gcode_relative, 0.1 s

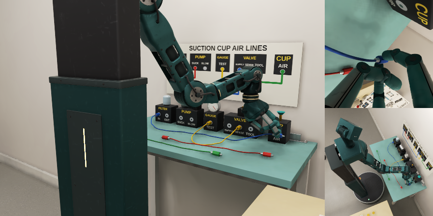R 439 -346 58, 3 -67 -75, 3 -75 67, 23, tips 0 29 106, 14 8 150, -12 7 149. Base. Camera -672 -518 376, 84 50 -20, 51 -86 0

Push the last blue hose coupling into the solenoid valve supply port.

G91 G1 X2.8 Y13.7 Z5.7 A-0.7 B-0.7 C5.3 S8.1
